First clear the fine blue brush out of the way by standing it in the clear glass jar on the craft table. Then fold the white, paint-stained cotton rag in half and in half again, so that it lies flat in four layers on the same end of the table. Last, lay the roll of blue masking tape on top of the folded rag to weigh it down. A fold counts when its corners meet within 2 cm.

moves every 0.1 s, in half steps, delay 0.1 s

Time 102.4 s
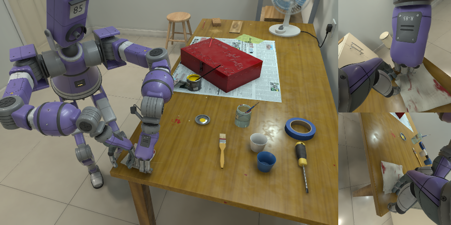C539 R449686403491594468593519531031t515524624i521569625m504570625r488570622e359633420 L472685404506598520535479591029t516466624i521422626m505422626r487422621e485628489

Ri500502500 L500510500
Ri500502501 L500508500
hold
hold
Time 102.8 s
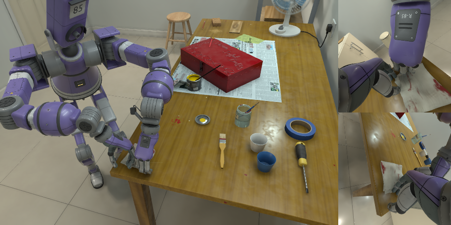C539 R449686403491594468593519531031t515524624i521570626m504570625r488570622e359633420 L472686404506598519535480591029t516466624i521423625m505422626r487422621e485629489

R494504501
R488504503
R485504506
R485504506i501501500
R485504506
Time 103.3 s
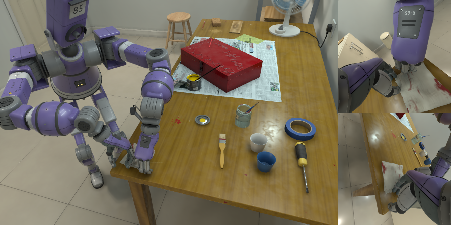C539 R447686403491594468593519531032t515524624i520571626m504570625r488570622e356633419 L472686404506598519535480591029t516466624i521423625m505422626r487422621e485629489

R486504505i501500500
hold
R496504502i501499500
hold
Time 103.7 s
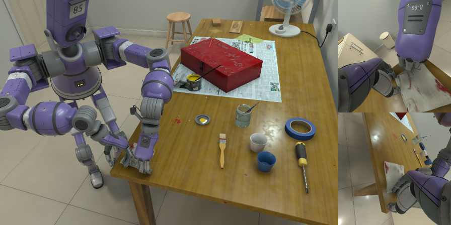C539 R445686404491594468593519531032t515524624i521570626m504570625r488570622e355633419 L472686404506598519535480591029t516466624i521423625m505422626r487422621e485629489

hold
R498498499 L503498500
R500492500 L504490501
R504488508 L510478500
R507490518 L516472499
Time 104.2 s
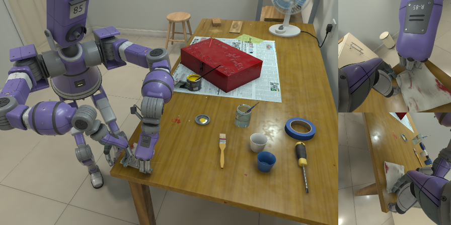C539 R445685405491594468593520531032t515524624i522570626m504570625r488570622e355632419 L473684404506598520535479591029t516466624i521422626m505422626r487422621e485628489

R506498519i499500500e504488501 L522474501502500504500
R505508516 L522482504502502507500
R503514510 L518490506
R502516504 L510498503
